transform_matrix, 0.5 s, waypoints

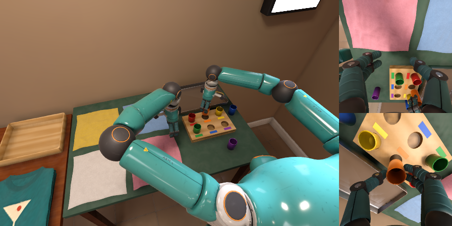R 572 35 956, 1 0 -100, -72 69 -1, 33, tips 0 -25 145, 12 25 147, -12 24 146. L 459 269 999, 1 2 -100, 100 0 1, 61, tips 0 40 146, 12 -38 147, -12 -39 147. Base. Camera -32 399 1685, 64 -16 -75, -26 -97 -1
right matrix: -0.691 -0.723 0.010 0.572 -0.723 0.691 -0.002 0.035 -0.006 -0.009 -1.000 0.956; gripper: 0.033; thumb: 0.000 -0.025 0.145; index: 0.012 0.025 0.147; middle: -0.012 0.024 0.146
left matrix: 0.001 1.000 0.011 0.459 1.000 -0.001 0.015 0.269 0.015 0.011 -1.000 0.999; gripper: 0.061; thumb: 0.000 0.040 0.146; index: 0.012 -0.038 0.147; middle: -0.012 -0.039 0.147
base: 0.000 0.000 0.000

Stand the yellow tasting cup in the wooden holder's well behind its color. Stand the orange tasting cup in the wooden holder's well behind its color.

right matrix: -0.691 -0.723 0.012 0.573 -0.723 0.691 0.000 0.034 -0.008 -0.009 -1.000 0.936; gripper: 0.018; thumb: 0.000 -0.017 0.143; index: 0.012 0.019 0.145; middle: -0.012 0.017 0.144
left matrix: 0.001 1.000 0.010 0.459 1.000 -0.001 0.015 0.269 0.015 0.010 -1.000 0.998; gripper: 0.062; thumb: 0.000 0.040 0.145; index: 0.012 -0.039 0.147
